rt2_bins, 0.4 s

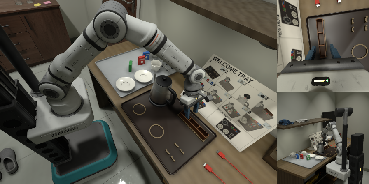R 628 -322 95, 10 -33 -94, -98 -17 -4, 48. Base. Camera 200 -547 682, 30 58 -76, 91 -40 6

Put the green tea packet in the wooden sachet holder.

0 91 190 185 157 97 88 169 128 128 128
